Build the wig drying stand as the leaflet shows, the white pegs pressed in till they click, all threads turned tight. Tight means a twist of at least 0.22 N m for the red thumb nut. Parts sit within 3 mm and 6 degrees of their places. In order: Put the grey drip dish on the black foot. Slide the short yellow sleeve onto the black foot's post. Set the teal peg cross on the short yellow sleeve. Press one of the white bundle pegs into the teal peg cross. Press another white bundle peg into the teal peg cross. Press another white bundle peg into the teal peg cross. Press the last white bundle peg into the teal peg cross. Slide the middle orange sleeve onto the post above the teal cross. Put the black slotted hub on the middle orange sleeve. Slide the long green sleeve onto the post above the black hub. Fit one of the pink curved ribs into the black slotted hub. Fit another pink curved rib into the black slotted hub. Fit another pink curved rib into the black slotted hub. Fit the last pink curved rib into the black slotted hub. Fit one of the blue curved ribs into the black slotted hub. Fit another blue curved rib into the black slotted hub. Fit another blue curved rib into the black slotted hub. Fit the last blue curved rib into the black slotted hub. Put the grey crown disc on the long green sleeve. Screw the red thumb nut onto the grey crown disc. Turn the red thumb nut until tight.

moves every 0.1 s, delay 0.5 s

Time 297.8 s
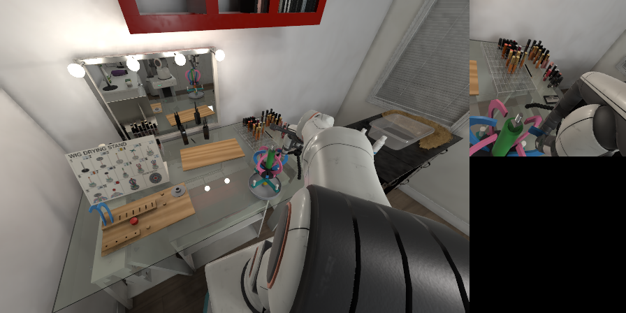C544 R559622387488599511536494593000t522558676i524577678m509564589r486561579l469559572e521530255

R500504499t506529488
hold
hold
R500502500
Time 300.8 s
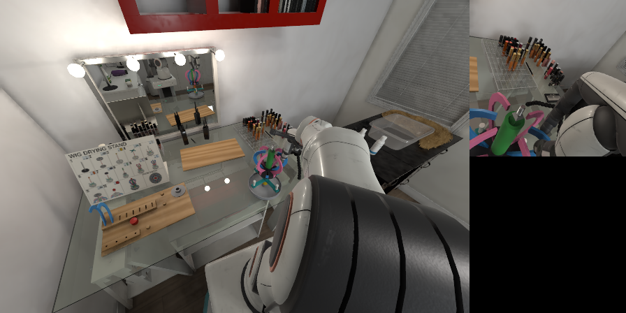C544 R560625387489599511536493593001t522550677i523583678m509562603r486557588l469557581e521530257

R464487466488479508500
R460489463487476510500
R458490464487476511500
R455492465488476511500
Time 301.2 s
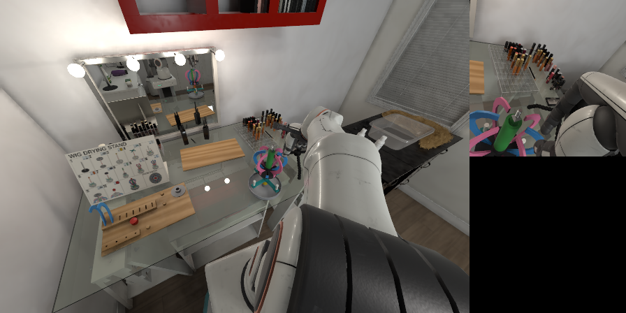C544 R555615379486599508527496596001t522550677i522583678m509562605r486557592l470555584e517532249

R450497472490476509500
R444502480492477506500
R439508489495480503500
R436512495498483500500
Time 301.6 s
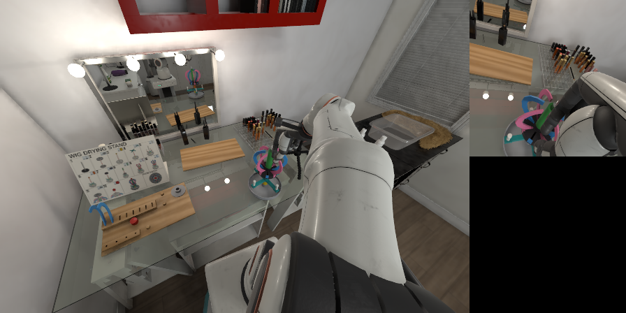C544 R538610362476596485493513599001t522550677i522583678m509562605r486557594l470555584e516533246

R434515496501484499500
R433515496505486499500
R433515495508487500500
R432516493511487501500
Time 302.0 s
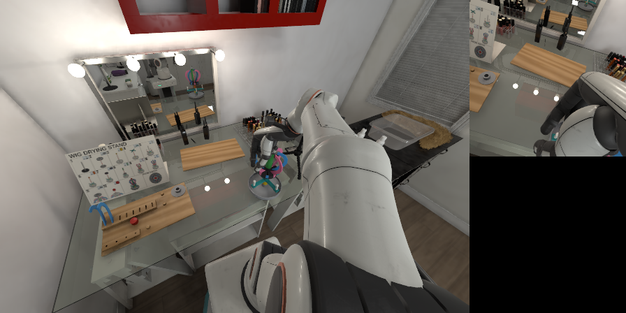C544 R514610352478592468461521589001t522550677i522583678m509562605r486557594l470555584e521533245

R432516492513487503500
R433515490515488506500
R435515489515489508500
R436515489514488508500
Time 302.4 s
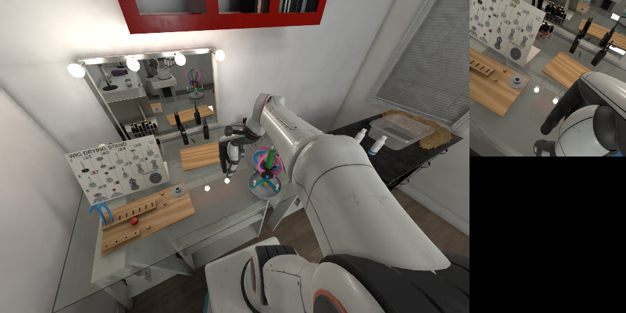C544 R486616350490594469442520579001t522550677i522583678m509562605r486557594l470555584e531532246

R437515493510486507500
R435516497505483505500
R433517500501482503500
R433517500500481502500
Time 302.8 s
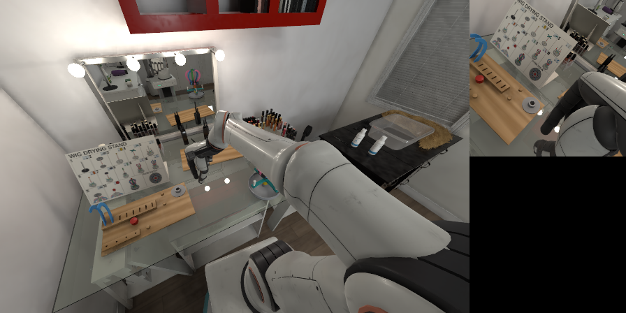C544 R457624347491599486427503568001t522550677i522583678m509562605r486557594l470555584e538532250

R434517500500481503500
R433517500500481503500
R434517500500482503500
R434516499500482503500
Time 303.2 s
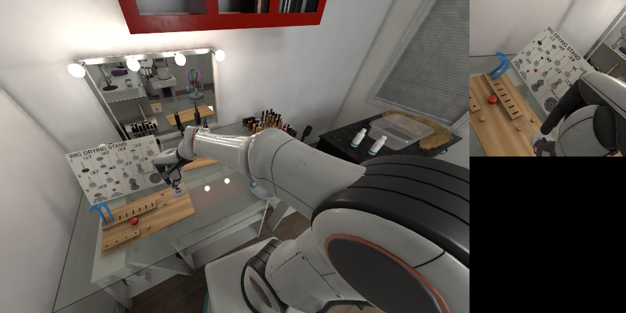C544 R428631346490599492412495547001t522550677i522583678m509562605r486557594l470555584e529529268

R435516499500482503500
R437516499500482503500
R442515500500483503500
R446513499500485502500
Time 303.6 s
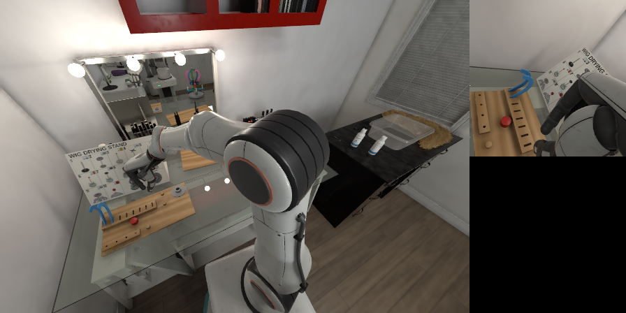C544 R400639346492599489402495520001t522550677i522583678m509562605r486557594l470555584e508533288

R448513499500486502500
R454512499500487503500
R461511499500489502500
R466508499500491502500
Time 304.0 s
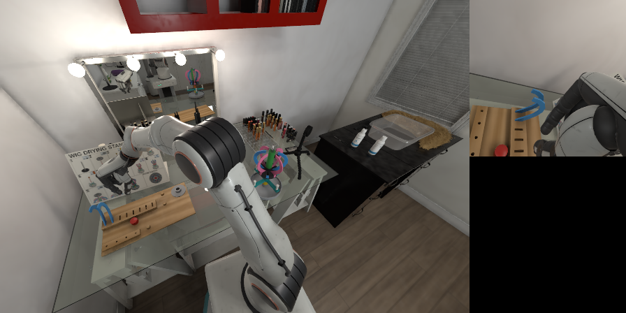C544 R373646346495599487400494492001t522550677i522583678m509562605r486557594l470555584e485547303

R473507499500493502500
R481505499500495502500
R491502499
R498500500
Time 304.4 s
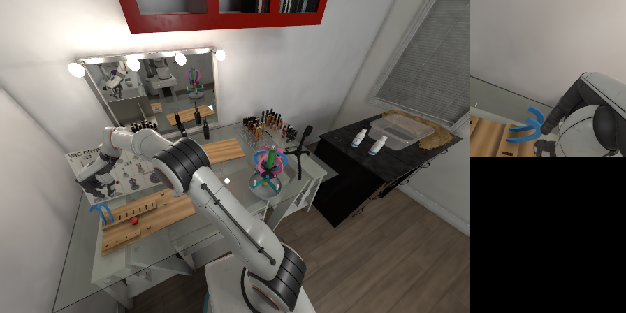C544 R352651345498599486404494472001t522550677i522583678m509562605r486557594l470555584e468566311

R501499500500500501500
hold
hold
hold
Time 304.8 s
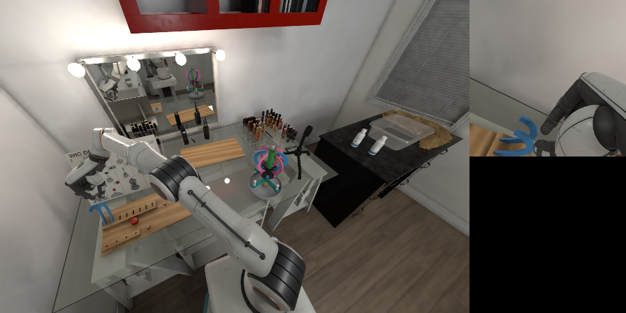C544 R344654345498599486407493464001t522550677i522583678m509562605r486557594l470555584e461581314

hold
R502498499
R503497499
hold
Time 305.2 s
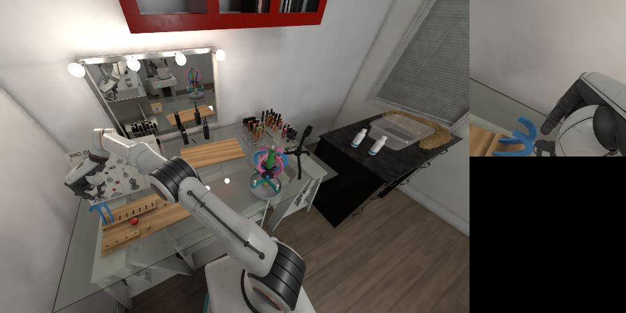C544 R343654345497599485407492464001t522550677i522583678m509562605r486557594l470555584e461581314

hold
hold
R502501497
R503503495
R504506492
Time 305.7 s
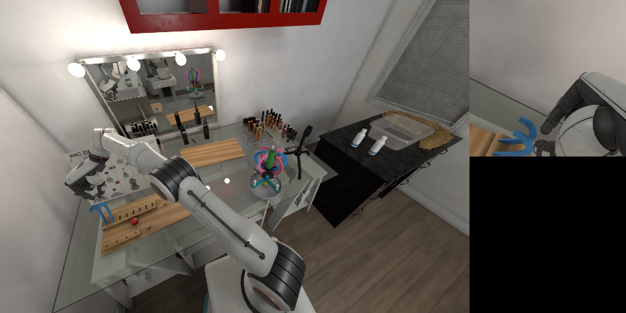C544 R344653345497599486407492464001t522550677i522583678m509562605r486557594l470555584e461580314

R504508491
R504510493
R503511495
R503510496
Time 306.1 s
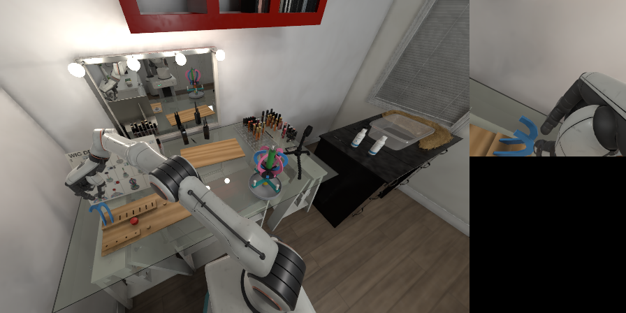C544 R344654344497599486407492464001t522550677i522583678m509562605r486557594l470555584e461579314

R502508497
R501505499
R501503499
hold
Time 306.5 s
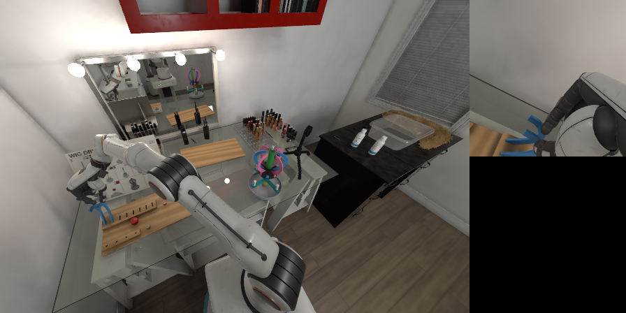C544 R345659341497599485407492464001t522550677i522583678m509562605r486557594l470555584e462576312

R501499499
hold
Rt500505500i501496500
hold
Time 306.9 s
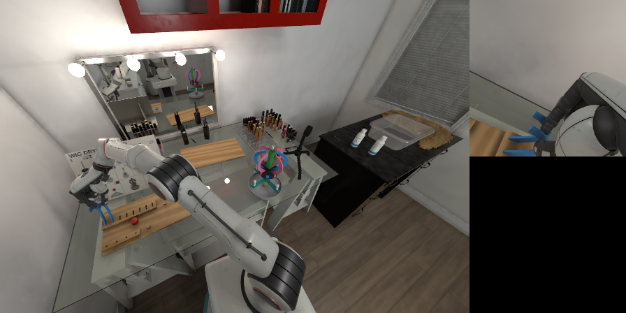C544 R345662341497599485407492464001t522550677i522583678m509562605r486557594l470555584e462577312

Rt500505500i501495500
Rt500504500i500495500
Rt500502500i500497500
Rt501510496i502490496m500500498r500500498l500500499
Rt502522491i504480491m500500495r500500496l501500496
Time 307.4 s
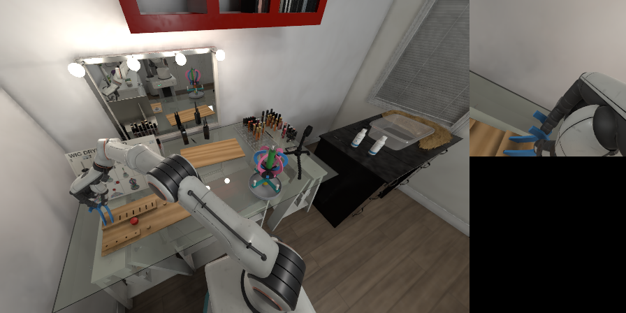C544 R345662341497599486407492464000t522554677i523580678m509562605r486557594l470555584e461577312

Rt503530487i505472486r500500496l501501496
Rm500500495r500500496l501501496
Ri504472487m500500495r500500496l501501496
Rr500500496
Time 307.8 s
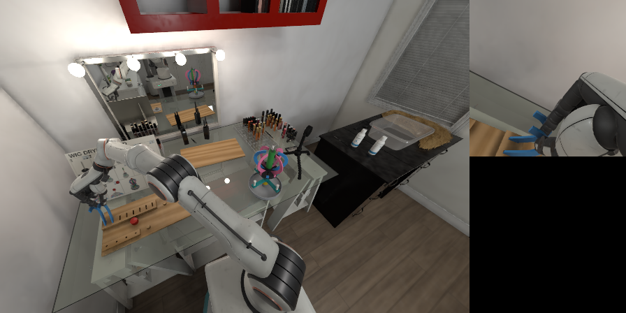C544 R345662341497599486407492464000t522555677i523578678m509562605r486557594l470555584e461577312

Rm500500496r500501496l500501497
Rm500500496r500501496l500501497
R501497500
R501495500m500500496r499501496l500501497
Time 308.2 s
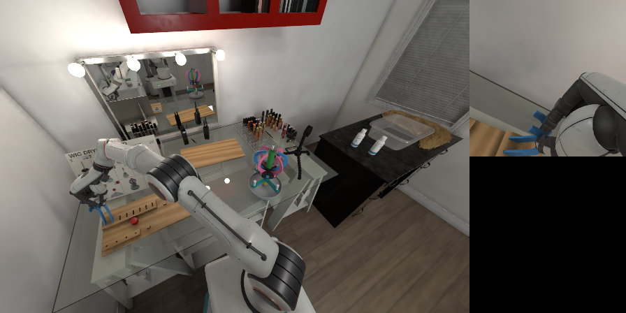C544 R345662341497599486407492464000t522557676i525577677m509562598r486557588l470557579e461577312

R501490500
R501483500t504528488m500501497r499501497l500501498
R501476500m500502498r500502498l500501499
R502472500
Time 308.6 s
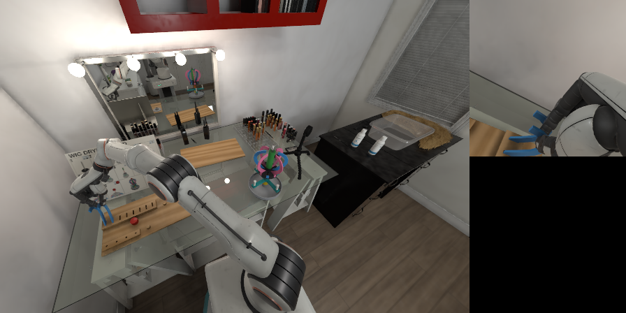C544 R345662341497599486407492464000t522557676i524577677m509562593r486558583l470558575e461577312

R502475499
R501480499500501499500r499502499
R501488499
R501494499500500500500
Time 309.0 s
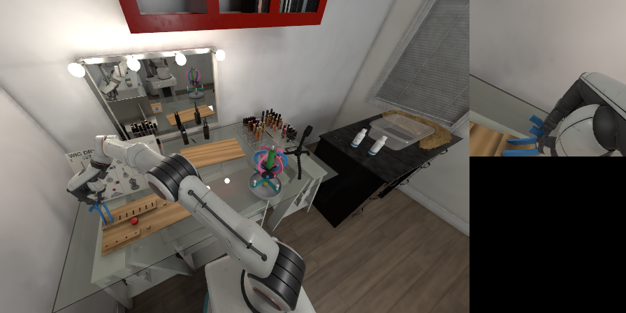C544 R345656341497599486407492464000t522557676i524577677m509563590r486559580l469559573e462575312

hold
hold
hold
R508495499500503500500
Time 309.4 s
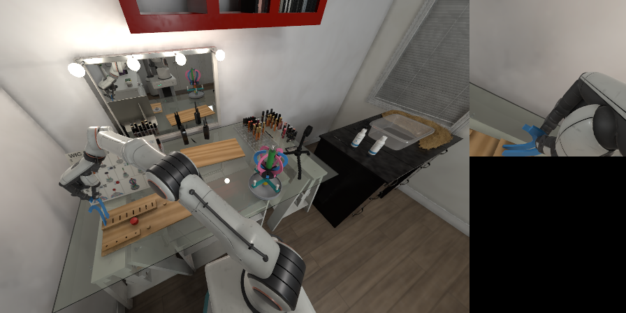C544 R345647341498599486407493465000t522557676i524577677m509564589r486561579l469560572e463574311

R515490499500507500500
R524484499500512501500
R531482498500516501500
R535480498501518500500
R538479498501520500500
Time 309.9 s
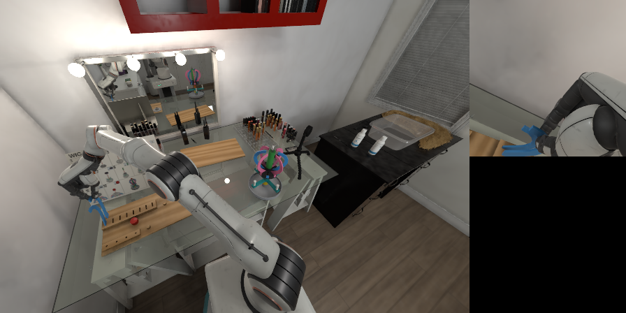C544 R345647341498599486406493465000t522557676i524577677m509564589r485561579l469560572e464571311

R540478497501521500500
R543476497501522499500
R545474496501523499500
R545474497501523499500
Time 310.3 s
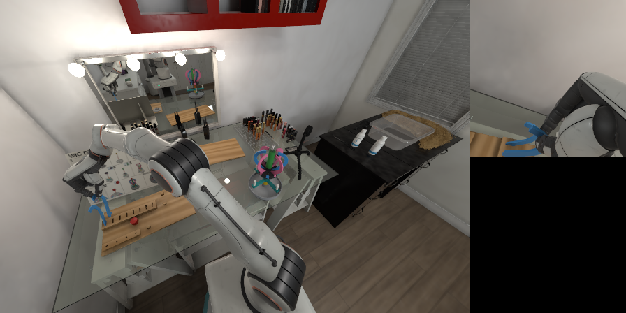C544 R356641341494599486401492485000t522557676i524577677m509564589r485561579l469560572e478552303

R543475497500523498500
R539477497500521498500
R538478498501520498500
R539477498501520498500
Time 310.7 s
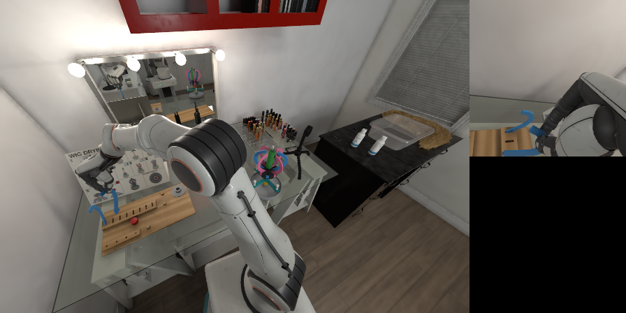C544 R373631341489599490402491519000t522557676i524577677m509564589r485561579l469560572e499536289

R539477498501521498500
R539477498500521497500
R544475499500523497500
R551470499501528498500
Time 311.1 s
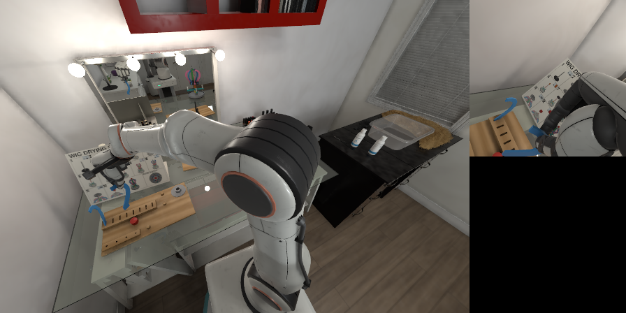C544 R391621340486599494414491551000t522557676i524577677m509564589r485561579l469560572e517530276

R556466499501531498500
R557465499500532497500
R558470501500533496500
R556477503499534495500
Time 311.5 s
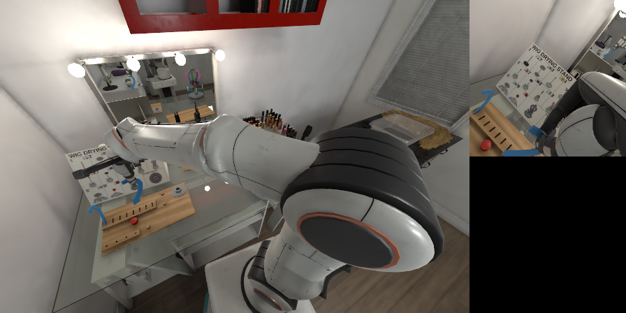C544 R408611339485599498435491575000t522557676i524577677m509564589r485561579l469560572e534529266

R557486507499536494500
R557496512499536494500
R559505516499536495500
R560511518499536496500
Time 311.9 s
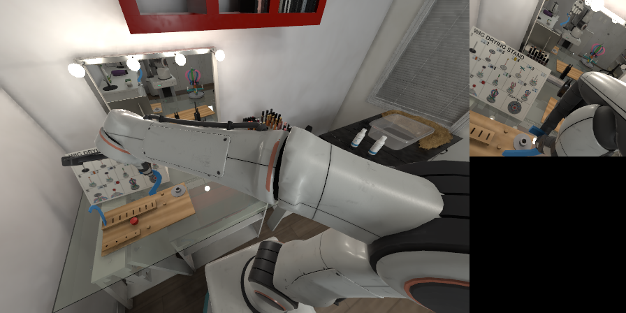C544 R432597339486599506475491596000t522557676i524577677m509564589r485561579l469560572e549532260

R561513518500536497500
R563514518501536498500
R563513518501535498500
R562513518500535498500t505528488
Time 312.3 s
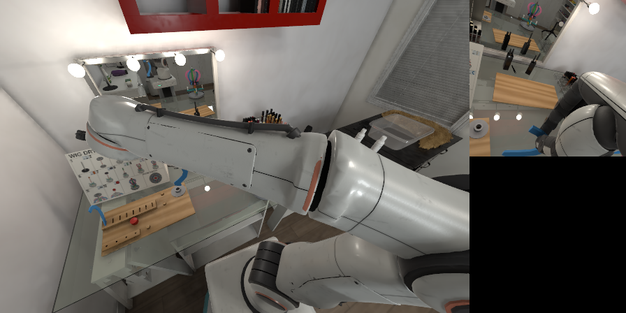C544 R458593343494599509527492596000t522557676i524577677m509564589r485561579l469560572e551533258

R563514519500537498500
R562514519500537497500
R561513519499537497500
R561513520499536497500
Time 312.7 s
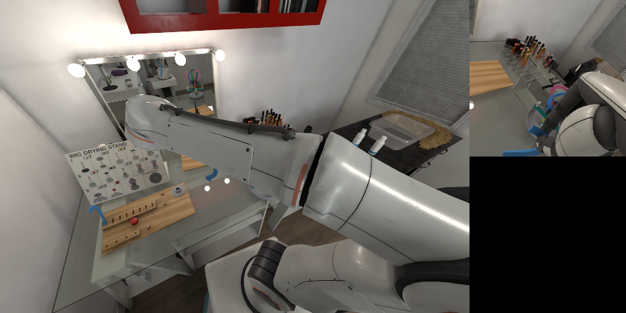C544 R485599350500599510572493569000t522557676i524577677m509564589r485561579l469560572e547532254

R558514520499534497500
R552514520499530498500
R540514520500522498500
R528515520500515497500
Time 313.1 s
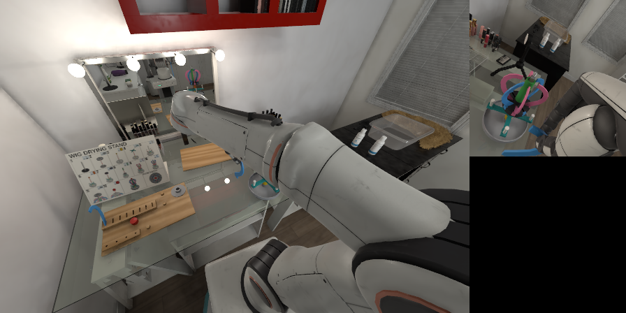C544 R512606358505600508597494522000t522557676i524577677m509564589r485561579l469560572e536530257

R516514519500508498500
R508512518
R503508513
R502506508501500499500
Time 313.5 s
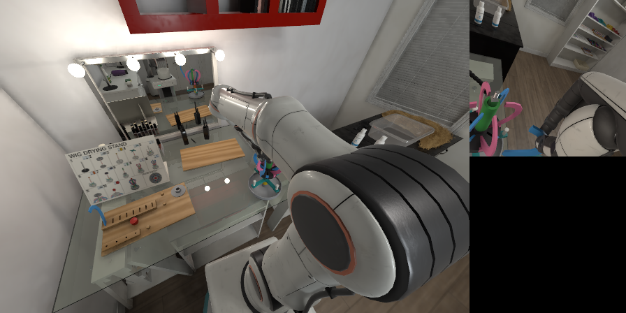C544 R536612366508600503597493476000t522557676i524577677m509564589r485561579l469560572e527529271

hold
R501500501
hold
hold
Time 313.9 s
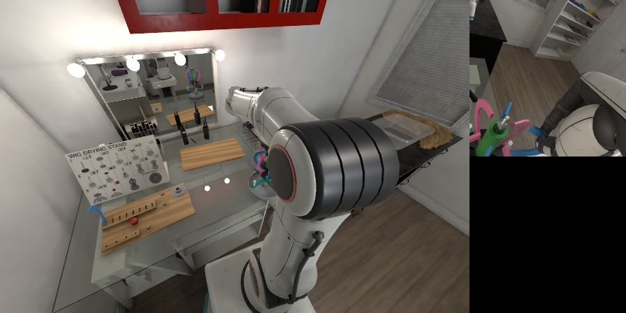C544 R542618373509600501594492466000t522557676i524577677m509564589r485561579l469560572e525530281

hold
hold
hold
R499500499
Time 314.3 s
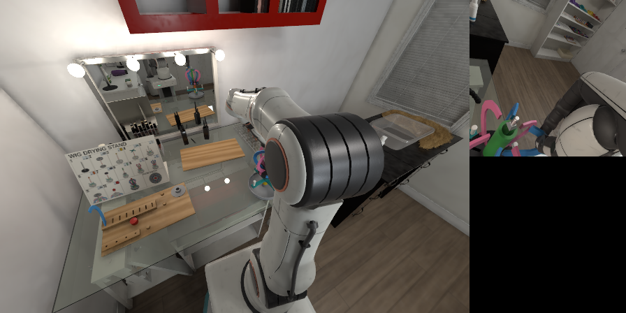C544 R543620375510599502594491466000t522557676i524577677m509564589r485561579l469560572e525530283

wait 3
R499503501
R498506503
R499505502
R500503501
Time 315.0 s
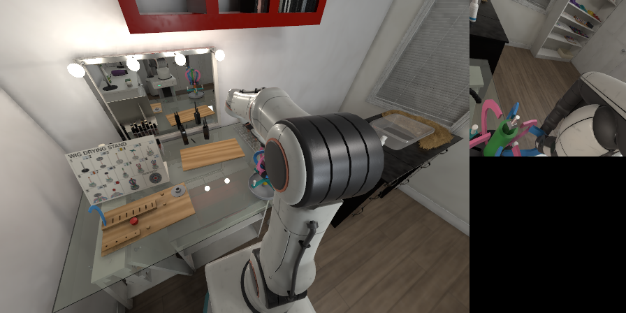C544 R543620375510599502594491466000t522557676i524577677m509564589r485561579l469560572e524530282

R500502499
R501502499
R501502499
R501503498
R501505499
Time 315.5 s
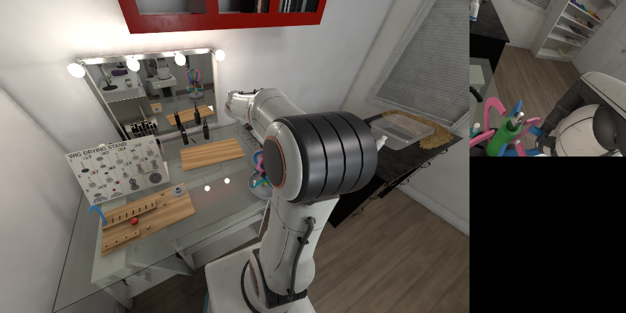C544 R542622376510599502594491466000t522557676i524577677m509564589r485561579l469560572e524530284

R500505500
R500503500
hold
hold
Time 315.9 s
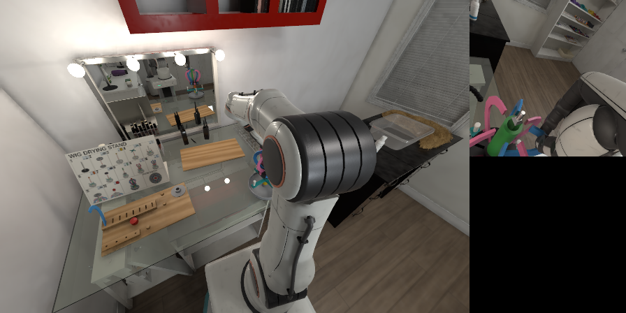C544 R542623376510599502594491466000t522557676i524577677m509564589r485561579l469560572e524530284

R501503499
R501506499
R500506499
R500505500
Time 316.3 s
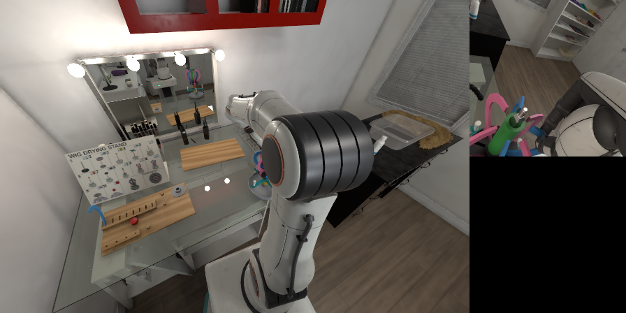C544 R542625376510599502594491466000t522557676i524577677m509564589r485561579l469560572e524530285

hold
hold
Rt506528489
R500503499t504521492i503479491
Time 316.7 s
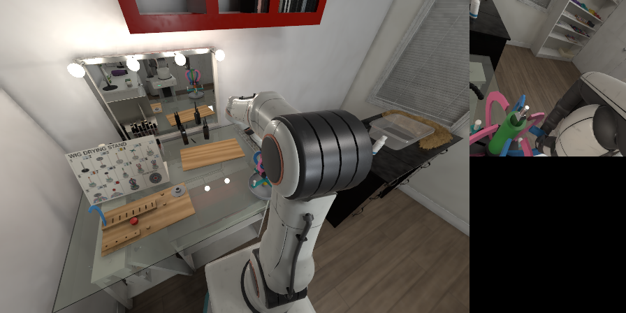C544 R542627375510599502594491466000t522557676i524577677m509564589r485561579l469560572e524530285

Rt502507498i501493498
Rt500499500i500501500
Rt500499500
Rt500498500i500501500
R501501500t500498500i500502500
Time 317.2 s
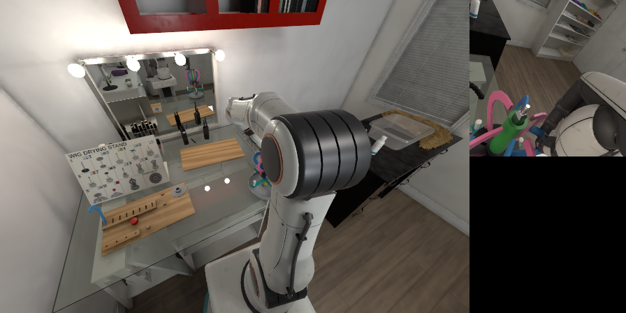C544 R542627376510599502594491466000t522558676i524577677m509564589r485561579l469560572e524530286

hold
Rt501498499i500502499
Rt501498500i500501500m500500503r500499502l500499502
Rt500497500i499502500m500497506r500498506l501497504
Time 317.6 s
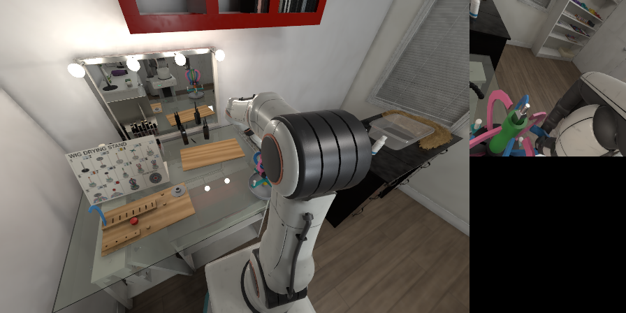C544 R542628375510599502594491466000t521555676i524579678m509564589r485561579l469560572e524530286

R500499499i499502501m500498511r501495507l501497508
R500496498t499498501m499500507r500498508l501499505
R500493497m500500504l501500503
R499487495500499500500m500500503r500501505l501500502
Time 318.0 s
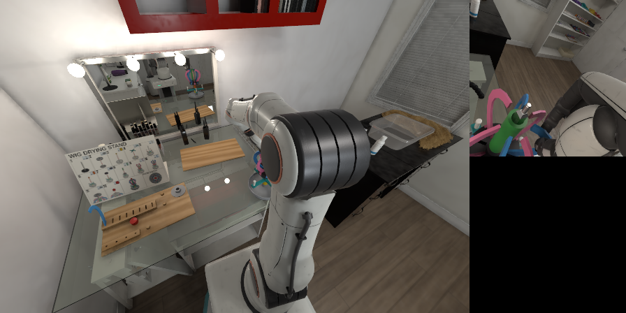C544 R542628375510599502594491466000t522553675i524581677m509564589r485561579l469560572e524530286

R496481494500498500500m500500503r500500503l500500502
R487478494500494500500m500500503r500500503l500500502
R475479495500488500500m500500503r500500503l500500502
R460484496500479500500m500500503
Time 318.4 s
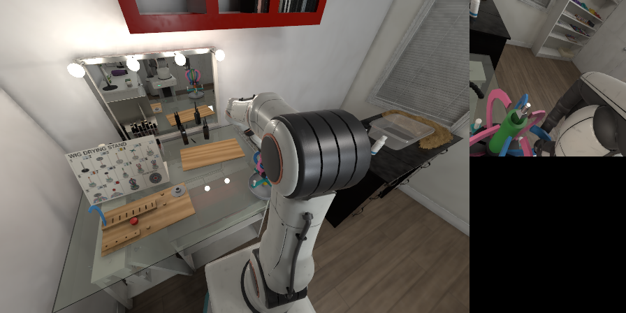C544 R542627375510599502594491466001t521550676i523583678m509562599r486557588l469557580e524530285

R447491498500472500500l501499502
R438496498500467500500
R433499499500464500500
R432500499500464501500
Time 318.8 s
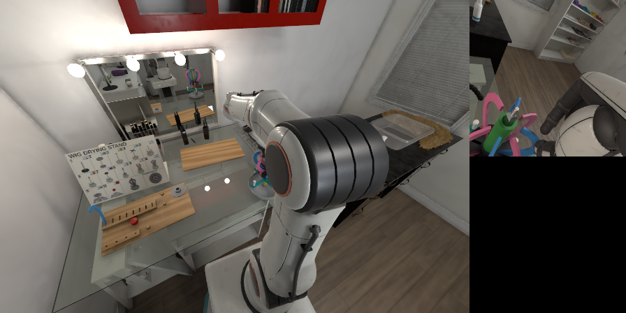C544 R538619373510599503596491473001t521550677i523583678m509562603r486557592l469557582e525529278

R432500499500464502500
R432500498500463502500
R433500499500463502500
R433500499500463502500
